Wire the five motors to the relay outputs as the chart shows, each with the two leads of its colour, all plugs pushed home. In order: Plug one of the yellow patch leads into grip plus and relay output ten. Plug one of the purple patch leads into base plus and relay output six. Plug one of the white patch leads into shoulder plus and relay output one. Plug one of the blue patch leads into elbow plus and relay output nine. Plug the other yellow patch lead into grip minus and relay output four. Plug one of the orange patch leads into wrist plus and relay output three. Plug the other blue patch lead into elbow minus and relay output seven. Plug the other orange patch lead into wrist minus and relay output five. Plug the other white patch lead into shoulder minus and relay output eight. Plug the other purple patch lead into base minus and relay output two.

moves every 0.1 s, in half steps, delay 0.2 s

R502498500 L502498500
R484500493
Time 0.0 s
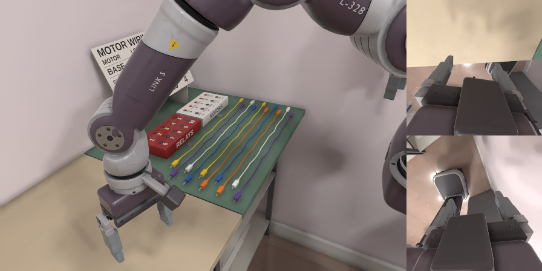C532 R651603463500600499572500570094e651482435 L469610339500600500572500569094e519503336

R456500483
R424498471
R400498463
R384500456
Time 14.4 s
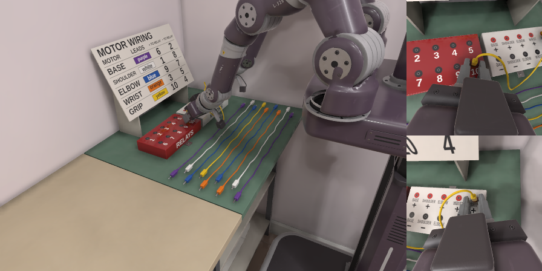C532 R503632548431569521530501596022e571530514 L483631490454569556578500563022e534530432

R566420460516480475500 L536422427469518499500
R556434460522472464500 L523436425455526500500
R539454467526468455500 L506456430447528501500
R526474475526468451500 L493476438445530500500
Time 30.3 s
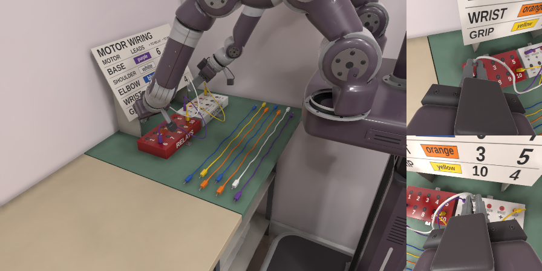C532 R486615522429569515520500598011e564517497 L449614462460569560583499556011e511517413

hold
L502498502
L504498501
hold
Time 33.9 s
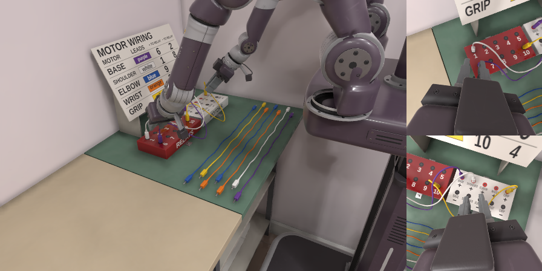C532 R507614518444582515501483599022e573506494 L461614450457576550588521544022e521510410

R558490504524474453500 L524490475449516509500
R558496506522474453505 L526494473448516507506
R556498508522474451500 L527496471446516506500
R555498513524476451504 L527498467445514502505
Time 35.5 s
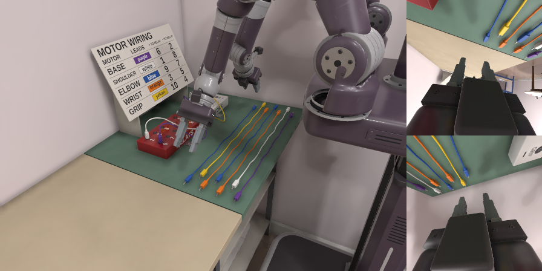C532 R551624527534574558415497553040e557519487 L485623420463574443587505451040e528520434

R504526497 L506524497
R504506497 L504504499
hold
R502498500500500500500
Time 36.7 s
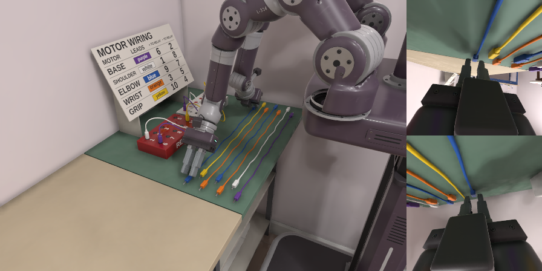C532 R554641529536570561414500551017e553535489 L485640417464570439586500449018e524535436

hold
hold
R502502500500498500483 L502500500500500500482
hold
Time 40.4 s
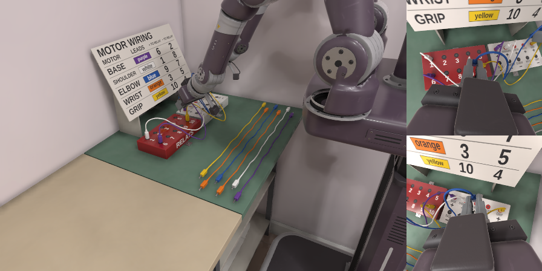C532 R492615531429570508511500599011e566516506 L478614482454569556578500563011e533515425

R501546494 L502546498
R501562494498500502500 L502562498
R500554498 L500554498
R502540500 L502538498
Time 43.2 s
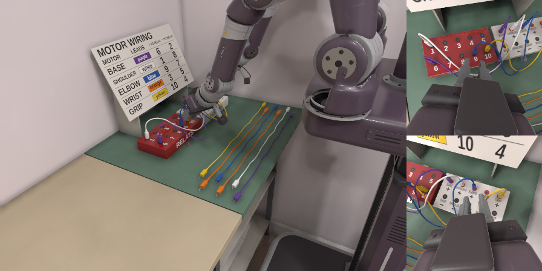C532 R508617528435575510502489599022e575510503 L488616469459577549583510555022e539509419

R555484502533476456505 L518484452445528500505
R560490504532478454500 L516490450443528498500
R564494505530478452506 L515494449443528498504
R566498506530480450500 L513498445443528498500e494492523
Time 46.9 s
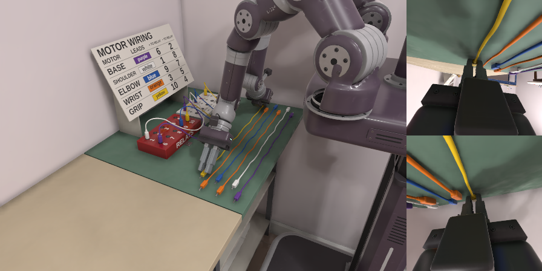C532 R565642535537570561414500552011e558534494 L496642423464571439586500449011e533536440

R489404496493510519500 L488406524522492508500
R481402495491520532500 L479404542539486513500
R471416495487526541500 L469418556551482515500
R462436495485528543500 L465436565555482514500
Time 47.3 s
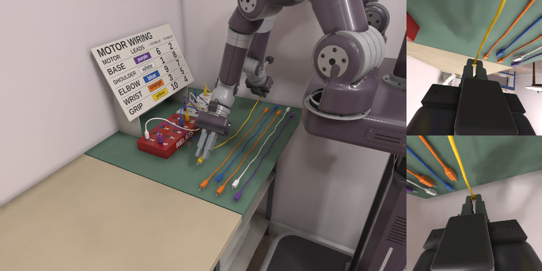C532 R562626535530577556418491557011e565515494 L494625429462578450588513454011e536519434

R457450496484528546500 L462450572555484513500
R453458496484526548500 L462460574557486510500
R449464497482526550500 L463466578558486508500
R449472497481528550500 L467472577558488506500
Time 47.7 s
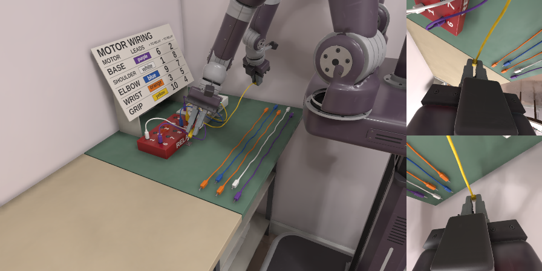C532 R553615534513590543437474573011e575502495 L486615443459589478590536475011e539508426

R445482498481528550500 L467480577558488504500
R441488500479528551500 L467488577559488500500
R440492503479528551500 L469494575556488496500
R440494507479528551500 L471496574554488494500
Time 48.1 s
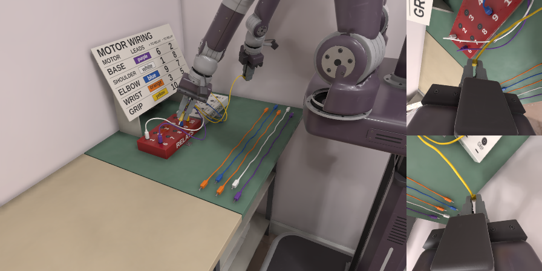C532 R541611534488595530464467588011e580497497 L479611459457590511590543500011e537506423

R441496509481528550500 L474496570552488493500
R441496511479530551500 L475494565551488489500
R443496512479530551500 L476496561550486485500
R446496516478530549500 L478500557547484481500
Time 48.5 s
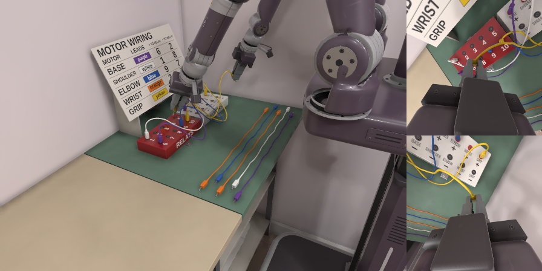C532 R528611535460589522495474596011e580499502 L473610475460583539591533523011e529507426

R449500519478530549500 L477504555547482479500
R455504520480528546500 L478506547541482478500
R467516518484522535500 L484516533531486482500
R480526512488516524500 L489524520520490486500
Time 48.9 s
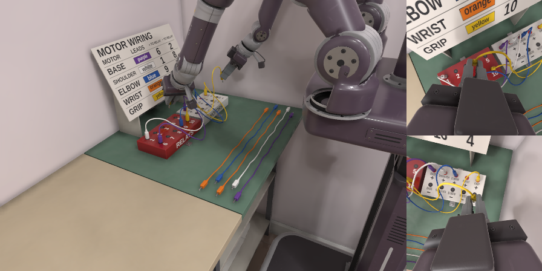C532 R517611540438575520522492597011e578505508 L467610486465573559590510542011e519511429

R491520504494508513500 L497520509511494492500
R500506500
L504500497
hold
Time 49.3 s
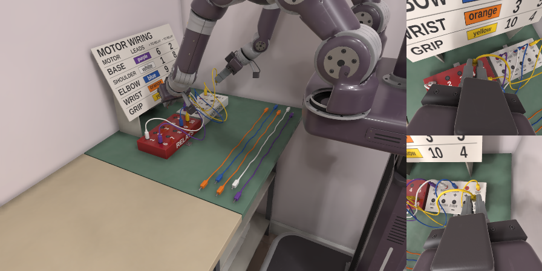C532 R514615541431569521530500596011e576511510 L466614489466569564588499547011e516515430

hold
hold
R498498498
L502498498
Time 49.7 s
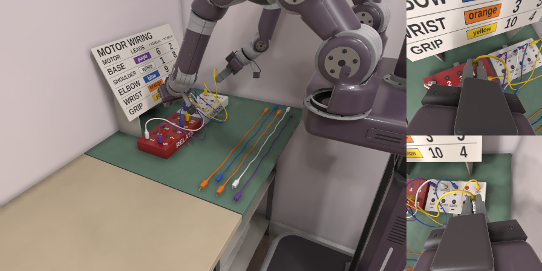C532 R515615541431569521530500596011e576511510 L466614489466569564588499547011e516516430

hold
R502498500
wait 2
R502530498 L500530498
R503558495 L499560496
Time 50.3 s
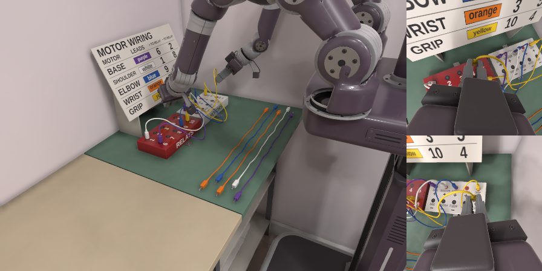C532 R514615542431569521530500596011e576511511 L466614489466569564588499547011e516515430

R501562496 L499564496
R502546498 L500546498498500502500
R504532497 L504532497
R506522497 L504522497
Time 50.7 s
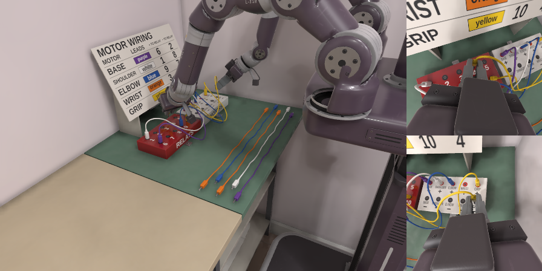C532 R514625541431569521529500596011e573521513 L465625489467569564588499547011e513525432

R504522497 L502520498
R500524498 L500524498
R500528498 L500528500
R498528500 L500528500
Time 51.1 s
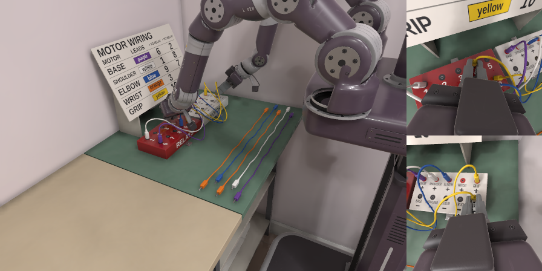C532 R514630541430568522530500596011e572525514 L466629489466569564588500547011e513529432

R498526500499500496500
hold
R500510498 L500510498
R502504498 L502504498
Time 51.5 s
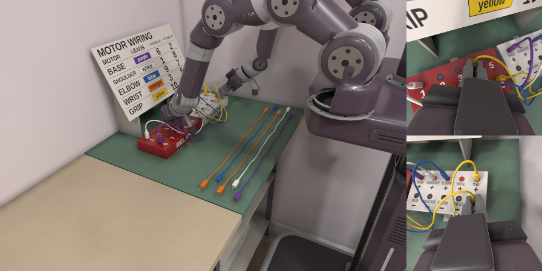C532 R514632541429567522529499596011e572527514 L465631489465568565588501547011e512532433

R502502498 L502502498
hold
hold
R502502498500500498511 L502502498500498498511
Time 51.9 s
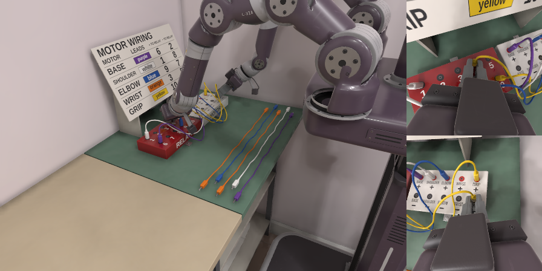C532 R514632541431569522530499596011e572526514 L465631489466569564588500547011e513531433

hold
L500500498500500500500
L502498498
R513484496 L508482486
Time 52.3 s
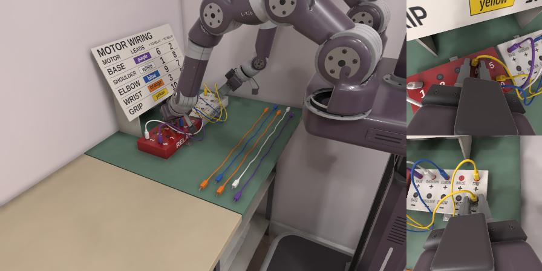C532 R514632541431569522529499596022e572526514 L465632489466569564588500547022e513531433

R534454488 L518454466
R559430475503494491500 L533432443492504503500
R578422458508484474500 L547422423477512506500
R576434450513476459500 L550434418465518508500
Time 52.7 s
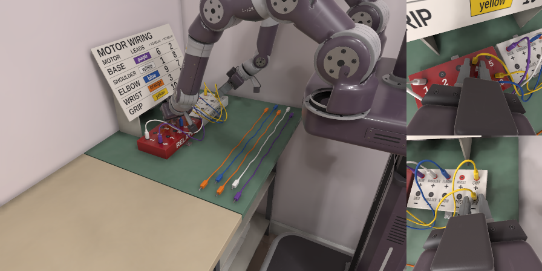C532 R519627540432570522529499596022e576517512 L467626485466569563588500547022e515521429

R565452452516472450500 L543452423457522508500
R552470460515470449500 L535472433452522506500
R545480468515468449500 L530482438450522507500
R545486470515466447504 L530488438448520507504
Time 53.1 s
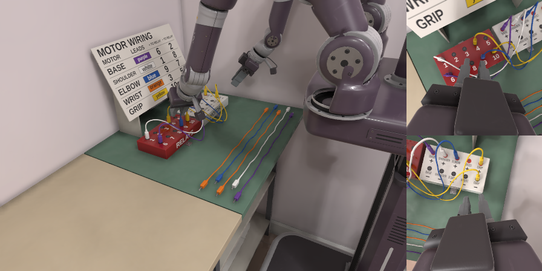C532 R533614530450585519510484598022e583500502 L477614468469582549593516533022e523504423

R546490472515466447500 L529490434448520507500
R544494476517466448504e483488473 L528494432448520505504e515484503
R543498480517466448500 L528498428446520504500
R542498486518468450504 L528500428443520502505
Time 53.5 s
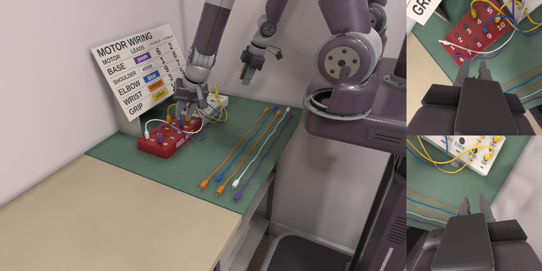C532 R542612525479596520479476595030e582495495 L482612455469593522595529511030e529497423

R541498489519466450500 L525500424441520502500
R541500491519466450504 L526502420441520500503
R543504492521466449500 L530504415441522498500
R541512493522466451500 L529512414440522496500
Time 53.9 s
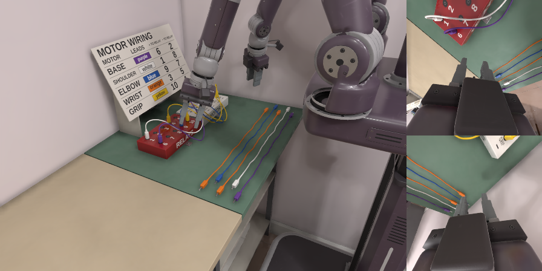C532 R551612522507595531448477582038e576496490 L487612440469594489594530485038e532496425

R541524493522466453500 L531522413440522496500
R538542495520468454500 L529540414440522496500
R532564496521470458500 L528562420442522494500
R524578496516476467500 L521576437454518494503
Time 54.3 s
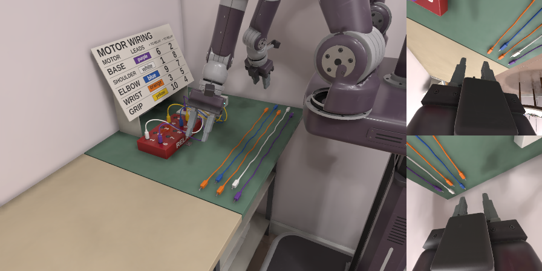C532 R559616521528583549424489563038e567506485 L494615423467584457590516460038e531504431

R514580498509486482500 L512578465473510499500
R508560497503494495500 L506558487490504502500
R504528497 L506526497
L504506499500502500500
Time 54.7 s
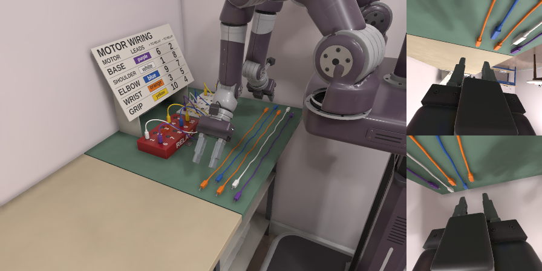C532 R564631521537571560414501551038e558524482 L497631412464571439586500449041e527522439

hold
R500500500500500500500
R500500500
L502498500
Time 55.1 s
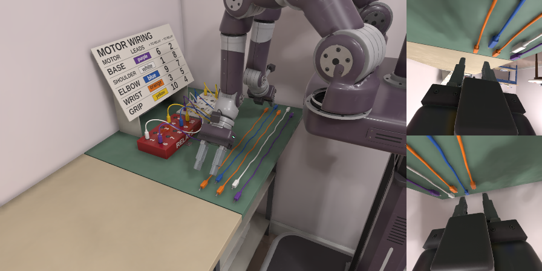C532 R564633520536571561414500551038e558525482 L497632412463571439586500448041e527523439

hold
hold
hold
hold
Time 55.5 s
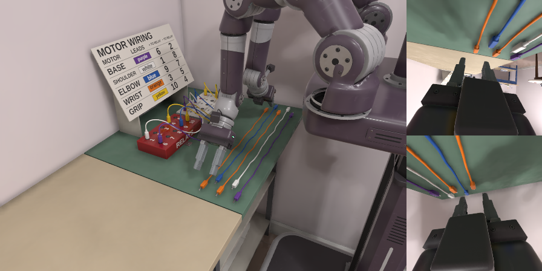C532 R564633520536571561414500551038e558525482 L497632412463571440586500448041e527523439

R503512508500500500480 L499512496500500500477
R506526513 L497526494500498500500
R508532513 L497534492
R505532507 L497532494
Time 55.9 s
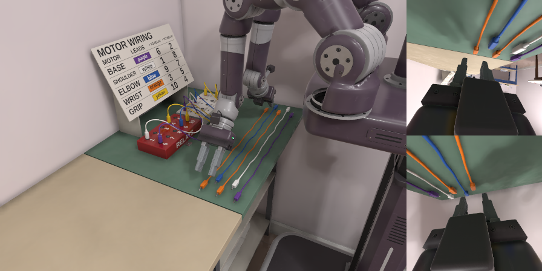C532 R564636522536571561414500551018e557527484 L497635411464571439586500449018e526526439

R502526502 L499526496
R502520500 L502520498
R502510498 L504512497
hold
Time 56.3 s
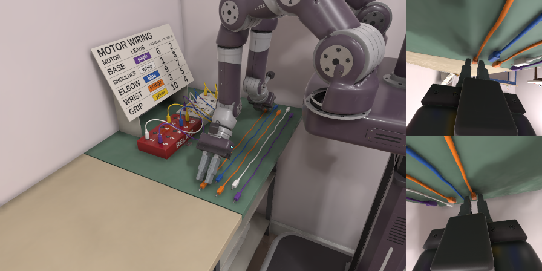C532 R565642523536571561414500551018e556533485 L496641410464571439586500449018e524532440

R502502500
R502502500500500502482 L502500500502500500482
hold
hold
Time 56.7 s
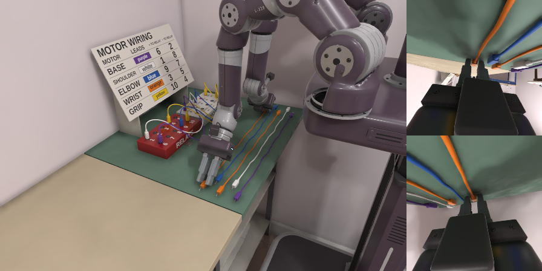C532 R565642522536570561414500551011e556533484 L496642410464571439586500449011e524532440

hold
R498502502500500500500
hold
hold
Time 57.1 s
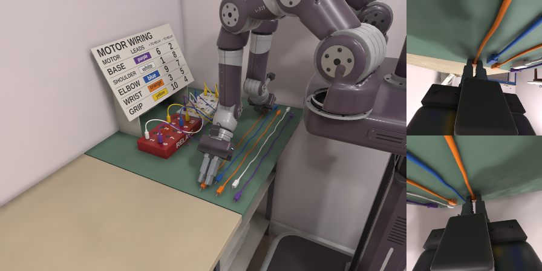C532 R565642522536570561414500551011e556533484 L496642410464571439586500449011e524532440

R498466502 L498466502
R494430503499502508500 L497430509504498501500
R480404504496510523500 L492404524519490505500
R465400506493518538500 L487402541534482508500
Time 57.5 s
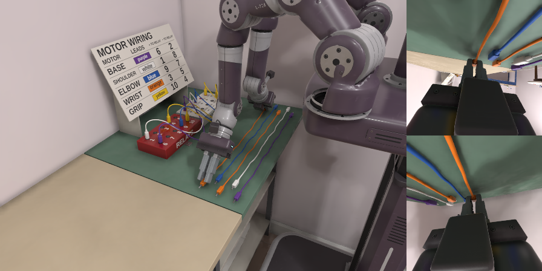C532 R564636523535572561414498551011e558526484 L496635411464572440586501449011e525525438

R449412509488522547500 L480414556545478510500
R439432513486524549500 L475434563548476510500
R431446514485524551500 L470450570552476509500
R427456513483522552500 L469456575552476507500
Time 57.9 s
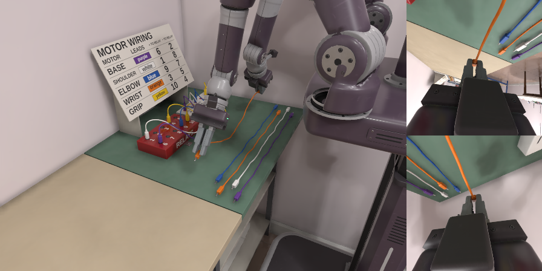C532 R554619525519584551426478564011e569506487 L492618422466584458592520465011e530505430

R427462511483520552500 L469464577554476507500
R427468511481520552500 L469470577554476507500
R425478511479520553500 L465476579556478504500
R423486514477520551500 L464484582555478502500
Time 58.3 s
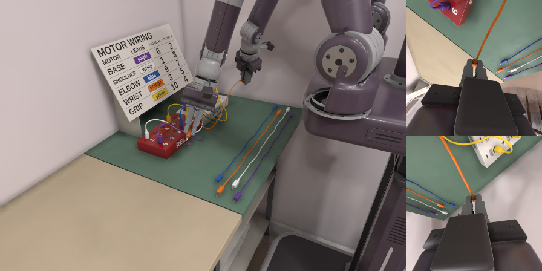C532 R538611527493592539449463578011e576499491 L485611437466593485594533491011e532497424

R423494514477520551500 L462490582555476502500
R426496515476522549500 L460494582555476502500
R426494515474522547500 L459494580557474502500
R428494517472522548500 L459492576557474500500
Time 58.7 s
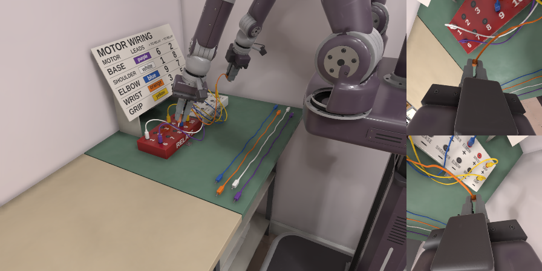C532 R522610530466590527476464590011e578501495 L477610454465592515593532520011e529498423

R431496521470524546500 L456494575555474498500
R433498524469524544500 L454494571555474498500
R436502526469526542500 L451498568554472496500
R442508527470526538500 L454504561552472495500
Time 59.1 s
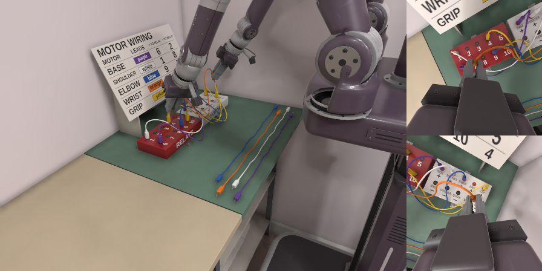C532 R507609535443580517502481598011e574505503 L468609470460582541586518547011e524504424

R459522522477520529500 L465518543538480497500
R478536512487512517500 L480528524524486500500
R493526505493506507500 L491520508
R500510500498502502500 L500506500
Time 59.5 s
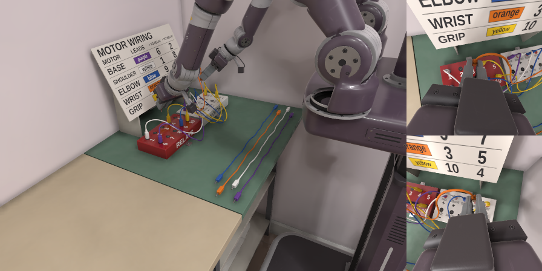C532 R497613540430570514519499598011e570515509 L461613480455570556578501562011e518514427

L502498498
hold
hold
R502500498
